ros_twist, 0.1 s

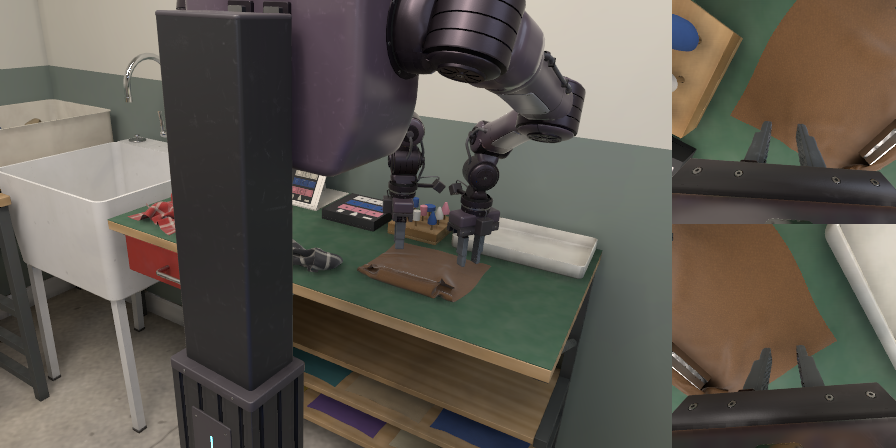R 546 -84 855, -1 1 -100, 88 -47 -1, 31. L 537 95 855, 0 0 -100, -83 -55 0, 31. Base. Camera -565 -488 1404, 76 53 -38, 58 -81 2

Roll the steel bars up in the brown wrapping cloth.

right_twist: {linear: {x: 0.051, y: 0.003, z: -0.003}, angular: {x: 0.01, y: -0.06, z: 0.68}}
right_gripper: {position: 0.028}
left_twist: {linear: {x: 0.060, y: 0.006, z: -0.006}, angular: {x: 0.00, y: 0.05, z: -0.74}}
left_gripper: {position: 0.031}
cmd_vel: {linear: {x: 0.000, y: 0.000}, angular: {z: 0.00}}
